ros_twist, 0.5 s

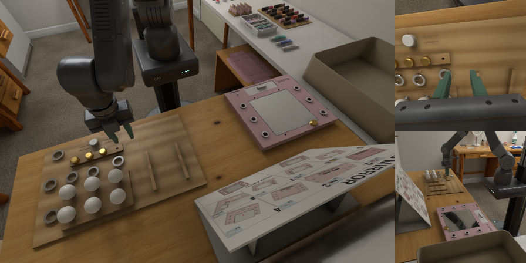R 472 -243 91, 0 1 -100, 2 100 1, 36. Base. Camera 858 -136 553, -56 19 -81, 36 93 -3

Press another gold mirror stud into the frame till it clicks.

twist: {linear: {x: -0.039, y: -0.156, z: -0.043}, angular: {x: 0.00, y: 0.00, z: 0.00}}
gripper: {position: 0.036}
cmd_vel: {linear: {x: 0.000, y: 0.000}, angular: {z: 0.000}}
